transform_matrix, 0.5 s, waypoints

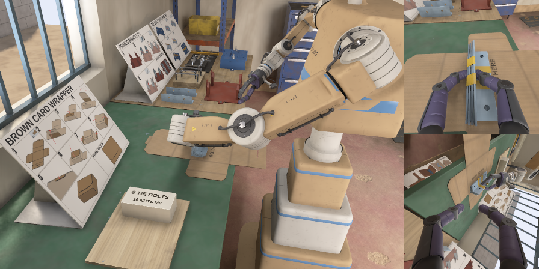R 312 -217 114, 50 71 -50, 6 54 84, 28, tips 0 -22 146, 0 22 147. L 445 6 38, 0 -82 -57, -100 0 0, 7, tips 0 11 145, 0 -13 146. Base. Camera 259 987 664, 15 -84 -52, -98 -19 2
right matrix: -0.865 0.063 0.498 0.312 0.449 0.542 0.710 -0.217 -0.225 0.838 -0.497 0.114; gripper: 0.028; thumb: 0.000 -0.022 0.146; index: 0.000 0.022 0.147
left matrix: 0.003 -1.000 0.001 0.445 -0.571 -0.003 -0.821 0.006 0.821 0.001 -0.571 0.038; gripper: 0.007; thumb: 0.000 0.011 0.145; index: 0.000 -0.013 0.146
base: 0.000 0.000 0.000

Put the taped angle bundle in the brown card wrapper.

right matrix: -0.865 0.063 0.499 0.312 0.449 0.541 0.711 -0.217 -0.225 0.838 -0.496 0.115; thumb: 0.000 -0.023 0.146
left matrix: 0.004 -1.000 0.000 0.445 -0.571 -0.003 -0.821 0.006 0.821 0.004 -0.571 0.038; gripper: 0.025; thumb: 0.000 0.024 0.145; index: 0.000 -0.024 0.147
